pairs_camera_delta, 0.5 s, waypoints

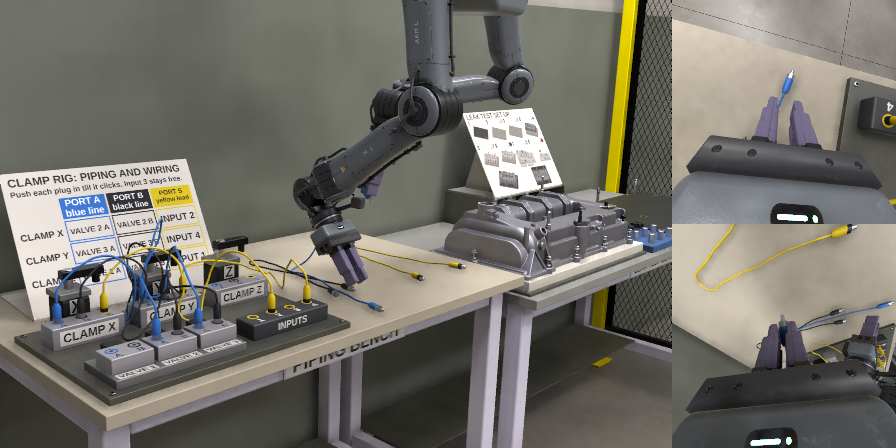R 80 -82 1897, -24 96 12, 42 21 -88, 12. L 42 112 1659, 44 87 -22, -67 15 -73, 20. Base. Camera 537, 2 -97 -22

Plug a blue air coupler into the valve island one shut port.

R: position x=+0 y=+0 z=+0 grip=-12 | L: position x=+33 y=+36 z=-26 rotation rx=-5.5 ry=+12.7 rz=-1.7 | base forward=+0 left=+0 turn_left=+0.0
